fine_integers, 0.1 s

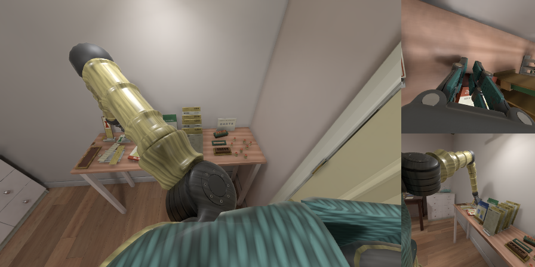R 557 -788 34, -49 -22 -84, -87 8 48, 15. Head -85 41. Camera 58 -85 714, 7 -75 -66, -100 -9 0
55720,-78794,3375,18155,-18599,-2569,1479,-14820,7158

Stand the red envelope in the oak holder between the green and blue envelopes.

55843,-78960,4238,17486,-17663,-3852,3,-14794,7156
